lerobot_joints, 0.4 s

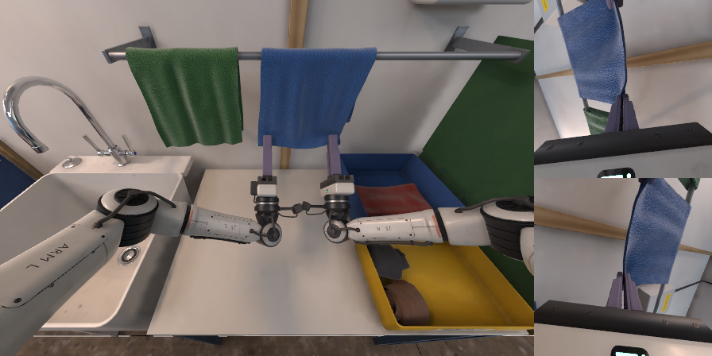R joints 69 35 -118 93 -62 -96 41, 604 -193 1063, 83 0 56, -56 0 83, 5. L joints 67 6 -115 79 -53 -101 28, 592 -2 1069, 83 -1 56, 56 0 -83, 3. Torso joints 387. Base. Head 0 45. Camera 151 0 1358, 71 0 -71, 0 -100 0
{"right_j1.pos": 68.8, "right_j2.pos": 35.3, "right_j3.pos": -117.7, "right_j4.pos": 92.5, "right_j5.pos": -62.3, "right_j6.pos": -96.4, "right_j7.pos": 41.2, "right_grip.pos": 4, "left_j1.pos": 66.5, "left_j2.pos": 5.7, "left_j3.pos": -114.9, "left_j4.pos": 78.7, "left_j5.pos": -53.5, "left_j6.pos": -101.0, "left_j7.pos": 28.3, "left_grip.pos": 2, "t1.pos": 386.7, "forward.pos": 0.0, "left.pos": 0.0, "turn_left.pos": 0.0, "pan.pos": 0.0, "tilt.pos": 45.1}

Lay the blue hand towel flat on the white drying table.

{"right_j1.pos": 68.7, "right_j2.pos": 35.4, "right_j3.pos": -117.8, "right_j4.pos": 92.9, "right_j5.pos": -62.3, "right_j6.pos": -96.6, "right_j7.pos": 40.9, "right_grip.pos": 3, "left_j1.pos": 64.2, "left_j2.pos": 6.6, "left_j3.pos": -111.8, "left_j4.pos": 78.8, "left_j5.pos": -56.8, "left_j6.pos": -99.2, "left_j7.pos": 26.7, "left_grip.pos": 3, "t1.pos": 386.6, "forward.pos": 0.0, "left.pos": 0.0, "turn_left.pos": 0.0, "pan.pos": 0.1, "tilt.pos": 45.1}
